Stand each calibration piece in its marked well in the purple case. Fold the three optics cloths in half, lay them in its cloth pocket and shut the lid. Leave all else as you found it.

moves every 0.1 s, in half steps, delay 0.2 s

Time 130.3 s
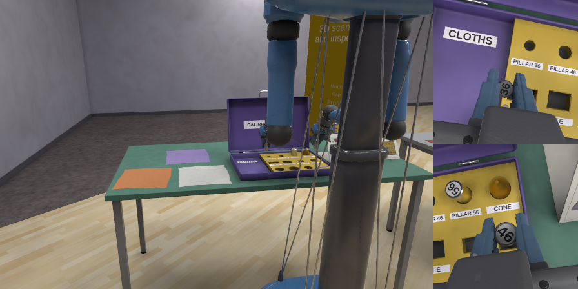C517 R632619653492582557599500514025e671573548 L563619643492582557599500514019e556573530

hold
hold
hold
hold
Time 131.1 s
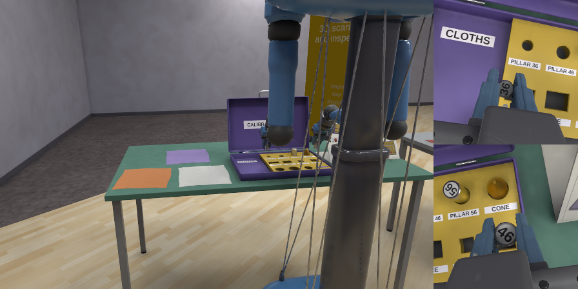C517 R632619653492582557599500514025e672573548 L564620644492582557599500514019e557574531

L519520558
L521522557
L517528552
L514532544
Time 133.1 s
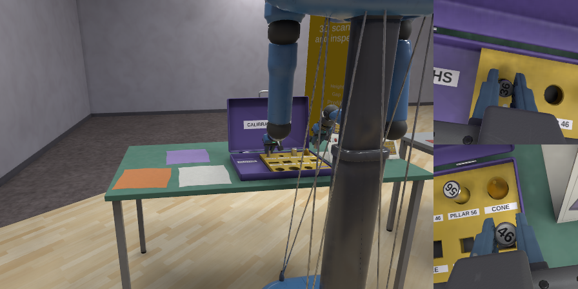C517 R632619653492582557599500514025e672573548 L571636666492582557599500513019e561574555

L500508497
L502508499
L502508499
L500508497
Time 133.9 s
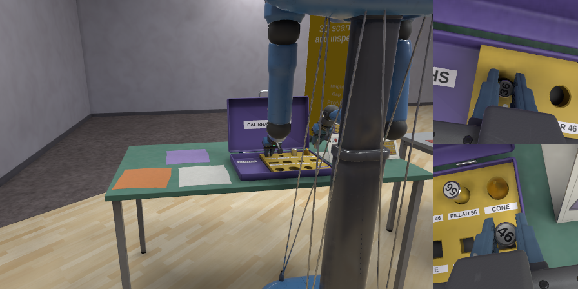C517 R632619653492582557599500514025e672573548 L570640666492582557599500513019e561574556

L500500500500500500500
hold
hold
hold
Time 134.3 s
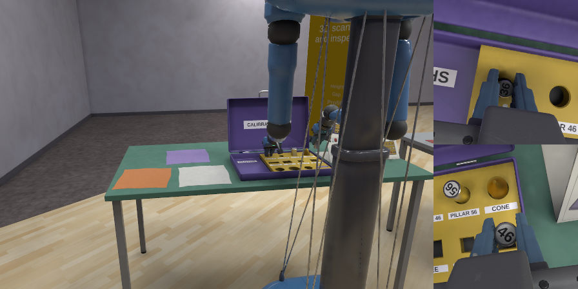C517 R632619653492582557599500514025e672573548 L570640666492582557599500513019e561574556

hold
hold
L500500500500500500513
hold
hold
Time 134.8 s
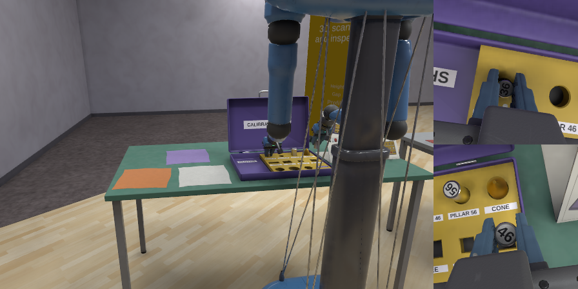C517 R632619653492582557599500514025e672573548 L570640666492582557599500513019e561574556

hold
hold
L502500499
hold
hold
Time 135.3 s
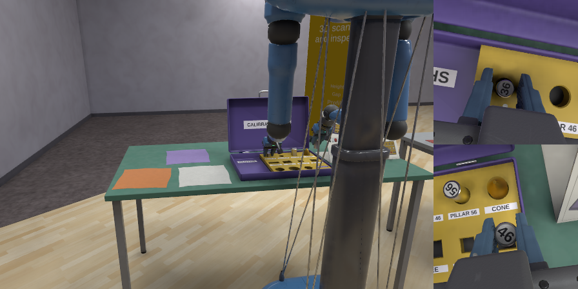C517 R632619653492582557599500514025e672573548 L570640666492582557599500513032e561574556

L502480489
L501458477500500500505
L498450470500504500500
L491452467500510500506
L480464468502520499500
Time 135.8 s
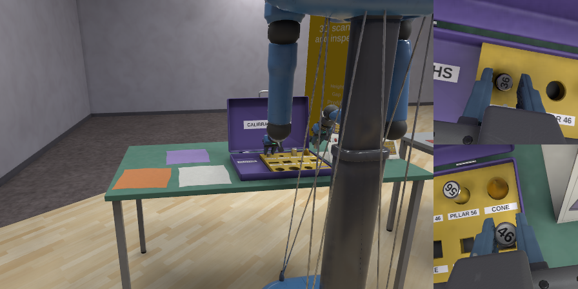C517 R632619653492582557599500514025e672573548 L571636664492582557599500513032e561574553

R497498500 L472478471502528499500
R478500501 L469486473504530499500
R456504504 L469486473504530499500
R437506505 L469486470503530500500
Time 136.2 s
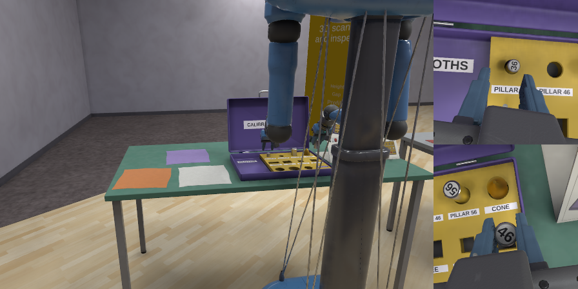C517 R632619653492582557599500514025e672573548 L567627657501581558600499499038e559574543

R426506506 L470486472503530500503
R421506507 L469486473504530499500
R419508506 L467486472504530499504
R420508508 L468488469502530499500
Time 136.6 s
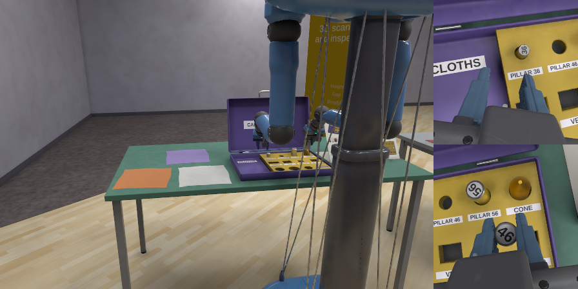C517 R619621654492582557599499514025e669574555 L560624650515580559597499476038e560574537

R424508510 L469486470502530499505
R431514517 L471484474504528499500
R442522529 L475488476504526499500
R455528540 L480492480503520500500
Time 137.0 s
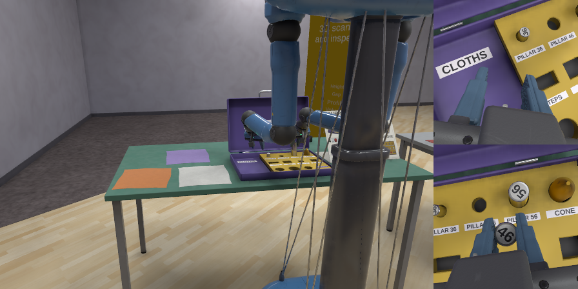C517 R602623657492582557599500514025e661574565 L553621644530578555589499454043e562574536

R468530545500502500500 L486494483500514500500
R479526540 L491496491500508500500
R485518528
R493508515
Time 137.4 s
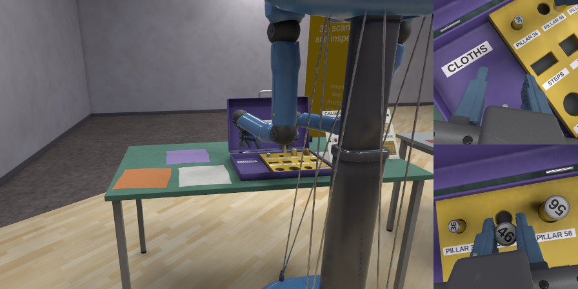C517 R591630665493582557599499513025e651572575 L548619639538576552580500440043e562574538

hold
hold
hold
hold
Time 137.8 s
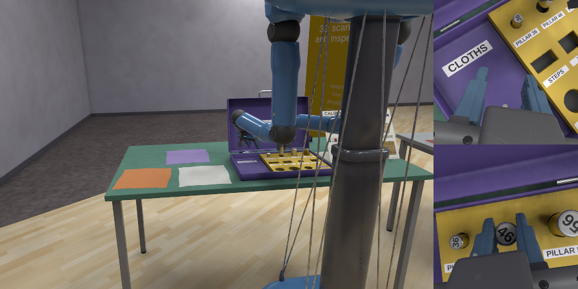C517 R589632669493582557599500513025e648571579 L548619639539576551580500440043e562574538

hold
L501500502
hold
hold
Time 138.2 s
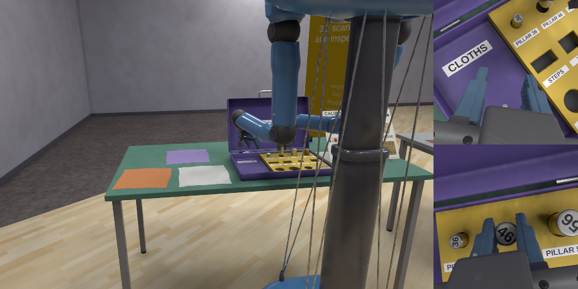C517 R589632669493582557599500513025e648571579 L548619639539576551580500440043e562574538

hold
R499500498
R498504497501498502500
R499506496
R500508497
R500506500
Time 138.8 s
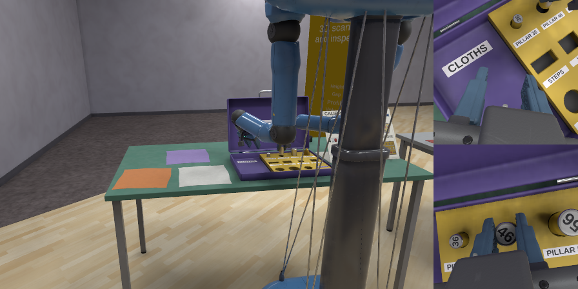C517 R589633669492582557599500514025e648571578 L548619639539576551580500440043e562574538

R500506500
R500508500
R500508500
R500506500
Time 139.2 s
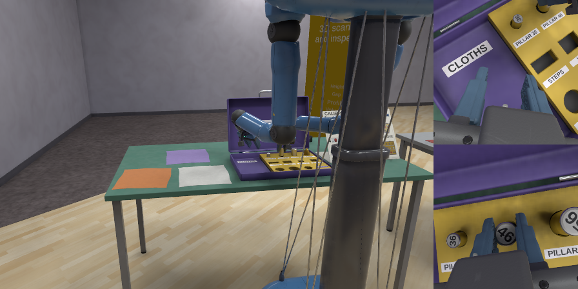C517 R589635669492582557599500514025e648571579 L548619639539576551580500440043e562574538

R502506499
R500508497
R500508497
R499508498498500501500
